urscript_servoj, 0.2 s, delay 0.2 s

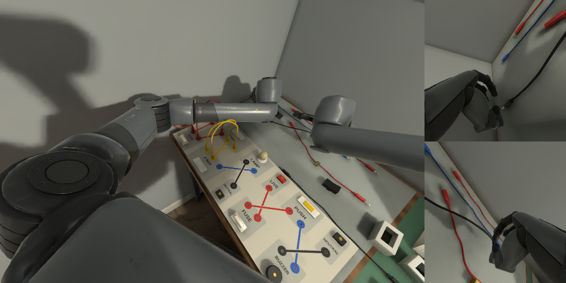R joints 92 54 -104 110 54 -83 102, 618 -165 872, -7 -27 -96, 92 -40 4, 0, tips 17 36 107, 25 58 109, 6 45 63, -14 43 56. L joints 58 38 -64 87 19 -79 46, 713 147 858, 12 48 -87, -99 15 -5, 9, tips 17 -28 108, 26 -65 109, 6 -43 75, -13 -40 67. Torso joints 581. Base. Head 28 52. Camera 132 35 1329, 53 29 -79, 47 -88 -1
servoj([1.6021, 0.9478, -1.8064, 1.9158, 0.9393, -1.4509, 1.7744]) # right
rq_move(255) # right
set_thumb([0.017, 0.036, 0.107]) # right
set_index([0.025, 0.058, 0.109]) # right
set_middle([0.006, 0.045, 0.063]) # right
set_ring([-0.014, 0.043, 0.056]) # right
servoj([1.0156, 0.6595, -1.1203, 1.5104, 0.3402, -1.3833, 0.7997]) # left
rq_move(231) # left
set_thumb([0.017, -0.028, 0.108]) # left
set_index([0.026, -0.065, 0.109]) # left
set_middle([0.006, -0.043, 0.075]) # left
set_ring([-0.013, -0.040, 0.067]) # left
set_torso([0.581])
set_base([0.000, 0.000, 0.0000])
set_head([0.4897, 0.9079])

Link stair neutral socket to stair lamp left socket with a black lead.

servoj([1.6022, 0.9510, -1.8063, 1.9189, 0.9386, -1.4512, 1.7744]) # right
set_thumb([0.018, 0.041, 0.105]) # right
set_index([0.024, 0.053, 0.106]) # right
set_ring([-0.013, 0.042, 0.057]) # right
servoj([0.9979, 0.6032, -1.2455, 1.4543, 0.1122, -1.4073, 0.9019]) # left
set_index([0.025, -0.065, 0.109]) # left
set_ring([-0.013, -0.040, 0.066]) # left
set_base([0.000, 0.000, -0.0002])
